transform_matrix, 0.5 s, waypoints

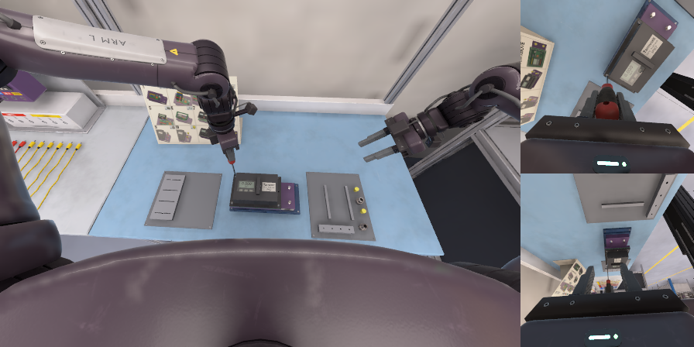R 447 -326 263, 0 67 -75, -100 0 1, 48. L 464 99 229, 0 0 -100, -92 -39 0, 33. Base. Head 0 60. Camera 122 -2 692, 49 0 -87, 0 -100 0
right matrix: -0.008 -1.000 -0.003 0.447 -0.745 0.004 0.667 -0.326 -0.667 0.007 -0.745 0.263; gripper: 0.048
left matrix: 0.386 -0.923 0.001 0.464 -0.923 -0.386 0.002 0.099 -0.001 -0.002 -1.000 0.229; gripper: 0.033
base: 0.000 0.000 0.000
head: 0.001 1.051

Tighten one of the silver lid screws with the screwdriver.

left matrix: 1.000 0.006 0.004 0.464 0.006 -1.000 0.001 0.100 0.004 -0.001 -1.000 0.229; gripper: 0.000
